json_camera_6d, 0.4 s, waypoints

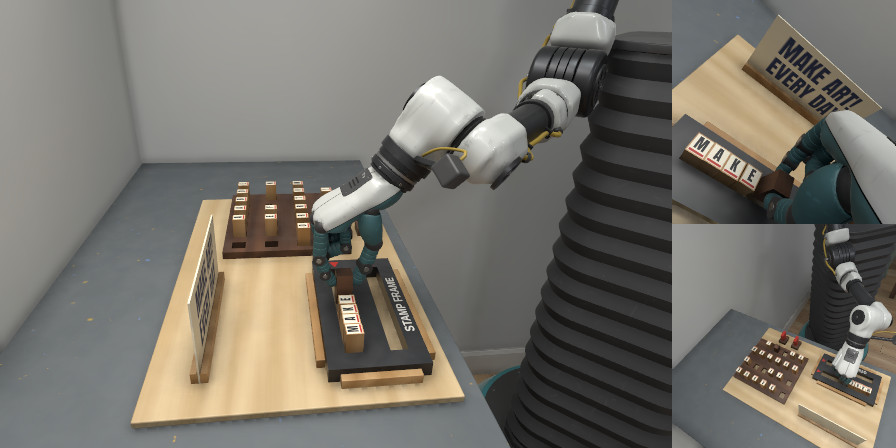R 9 66 577, -3 89 45, -99 3 -12, 7, tips 15 30 124, 16 61 125, 7 45 62, -10 43 56, -22 42 51. Base. Camera 387, 3 -89 -45
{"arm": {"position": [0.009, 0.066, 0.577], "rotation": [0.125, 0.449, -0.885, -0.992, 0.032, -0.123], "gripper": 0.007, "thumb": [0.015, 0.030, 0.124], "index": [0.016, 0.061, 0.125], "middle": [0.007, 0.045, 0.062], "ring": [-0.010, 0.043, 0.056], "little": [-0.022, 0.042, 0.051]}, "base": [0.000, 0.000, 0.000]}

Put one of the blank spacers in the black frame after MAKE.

{"arm": {"position": [0.009, 0.075, 0.578], "rotation": [0.125, 0.447, -0.886, -0.992, 0.032, -0.124], "gripper": 0.000, "thumb": [0.016, 0.041, 0.121], "index": [0.017, 0.051, 0.122], "middle": [0.007, 0.045, 0.062], "ring": [-0.011, 0.044, 0.055], "little": [-0.021, 0.041, 0.051]}, "base": [0.000, 0.000, 0.001]}
